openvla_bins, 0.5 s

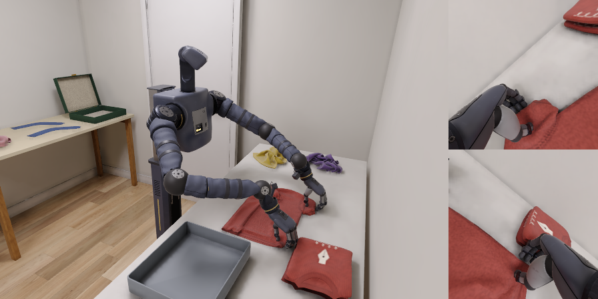R 228 348 1113, -5 92 38, 89 21 -41, 26, tips 15 26 124, 21 67 125, 4 67 125, -12 68 122, -28 70 109. L 409 262 1342, -8 92 39, -88 -25 40, 34, tips 15 -22 125, 21 -71 125, 4 -71 126, -12 -72 122, -28 -74 109. Base. Camera 742, 2 -93 -36

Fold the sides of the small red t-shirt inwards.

128 130 129 128 128 128 65 128 129 129 128 126 128 128 127 128 128 126 128 128 126 128 128 130 128 128 128 128 86 128 126 128 128 129 128 128 130 128 128 130 128 128 130 128 128 128 128
